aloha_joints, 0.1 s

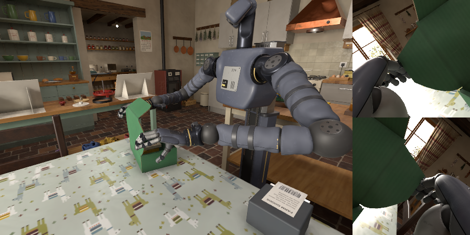R joints 17 51 -33 109 2 -17 50, 601 -215 130, 65 27 -71, 65 27 71, 77, tips 15 1 124, 20 94 125, 4 93 125, -12 94 122, -27 95 107. L joints 39 57 -67 117 -29 -39 92, 582 173 129, 67 -21 -71, -68 20 -70, 78, tips 15 0 124, 19 -93 125, 4 -93 125, -13 -94 122, -27 -95 107. Torso joints 652. Base. Camera 699 728 433, -35 -88 -30, -93 38 -1
[0.674, 0.995, -1.161, 2.034, -0.500, -0.679, 1.599, 0.81, 0.015, 0.000, 0.124, 0.019, -0.093, 0.125, 0.004, -0.093, 0.125, -0.013, -0.094, 0.122, -0.027, -0.095, 0.107, 0.293, 0.898, -0.568, 1.911, 0.043, -0.292, 0.871, 0.81, 0.015, 0.001, 0.124, 0.020, 0.094, 0.125, 0.004, 0.093, 0.125, -0.012, 0.094, 0.122, -0.027, 0.095, 0.107, 0.652, 0.000, 0.000, 0.000]

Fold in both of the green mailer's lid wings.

[0.645, 0.999, -1.166, 2.095, -0.514, -0.723, 1.584, 0.82, 0.015, 0.000, 0.124, 0.021, -0.093, 0.125, 0.004, -0.093, 0.125, -0.013, -0.093, 0.122, -0.027, -0.095, 0.107, 0.220, 0.893, -0.526, 1.983, 0.005, -0.323, 0.877, 0.81, 0.015, 0.000, 0.124, 0.021, 0.094, 0.125, 0.004, 0.093, 0.125, -0.012, 0.095, 0.122, -0.027, 0.096, 0.107, 0.652, 0.000, 0.000, 0.000]
